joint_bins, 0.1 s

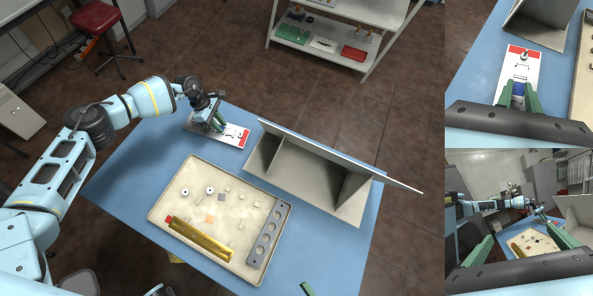R joints 66 42 -34 125 111 -46 142, 422 -40 289, 2 100 -7, 100 -2 -4, 110. L joints 96 58 -73 54 -65 63 -70, 627 474 44, 33 -46 -82, -81 -59 0, 24. Torso joints 349. Base. Camera 364 67 783, 26 39 -88, 84 -54 1

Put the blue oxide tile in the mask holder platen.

128 128 128 128 128 128 128 255 128 128 128 128 128 128 128 2 128 128 128 128
